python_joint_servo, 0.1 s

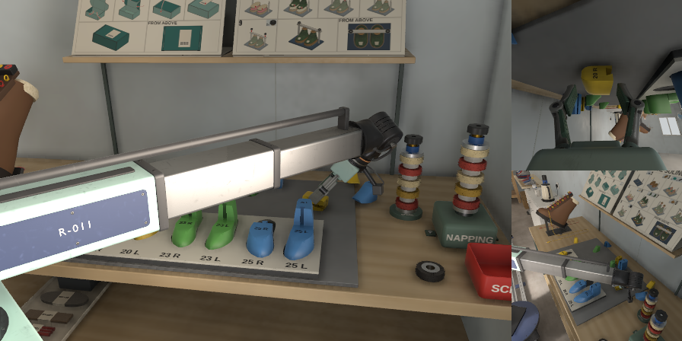R joints 7 89 211 210 35 -107 67, 871 27 51, -23 59 -78, -93 -36 0, 67. Torso joints 531. Base. Camera 38 -641 532, 63 68 -37, 73 -68 -2
arm.servo_j([0.122, 1.555, 0.211, 0.210, 0.619, -1.864, 1.167])
arm.gripper.move(0.067)
torso.move(0.531)
base.move(0.000, 0.000, 0.000)

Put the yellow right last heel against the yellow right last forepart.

arm.servo_j([0.142, 1.525, 0.216, 0.215, 0.706, -1.890, 1.159])
